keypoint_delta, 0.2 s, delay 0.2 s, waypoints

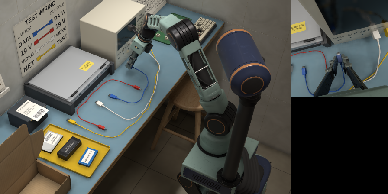R -21 1346 1699, -32 93 17, 46 0 89, 16. Base. Camera 1412, 2 68 74, 100 -4 0

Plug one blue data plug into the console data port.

R483489523508500516494500487 B500500500
